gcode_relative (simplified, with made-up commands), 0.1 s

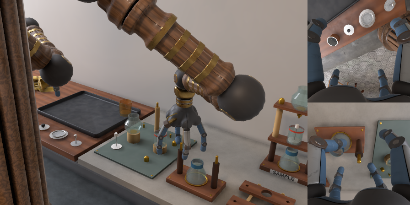R 479 -381 900, 0 0 -100, 88 48 0, 87, tips 0 -55 179, 83 0 187, 0 52 179, -85 0 187. L 560 332 995, 0 0 -100, 0 -100 0, 195, tips 0 110 179, 110 0 179, 0 -110 179, -110 0 179. Base. Camera -626 -664 1592, 86 31 -41, 35 -94 2

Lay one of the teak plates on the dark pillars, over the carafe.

T1 G91 G1 X-0.1 Y-11.8 Z16.8 A0.1 B-0.1 C-1.9 S89.0
T1 M100 (index) 3.9 0.0 -0.4
T1 M100 (ring) -3.5 0.0 -0.8
